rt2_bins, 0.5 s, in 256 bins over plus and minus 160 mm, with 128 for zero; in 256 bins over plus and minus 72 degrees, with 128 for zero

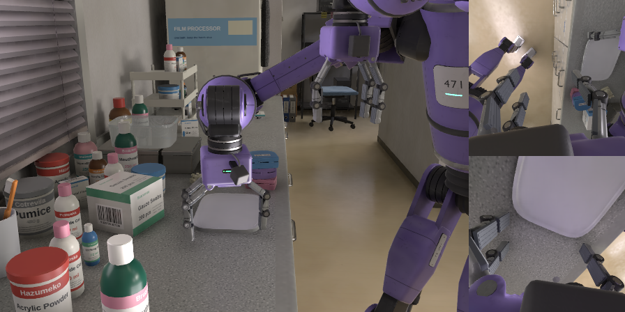R 530 -197 16, -1 -1 -100, -84 55 0, 128. L 313 -97 232, 0 -1 -100, 84 -54 0, 92. Camera 1025 426 407, -61 -74 -29, -77 64 -1

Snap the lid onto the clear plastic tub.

0 126 124 120 129 128 128 1 128 128 128 128 128 128 71
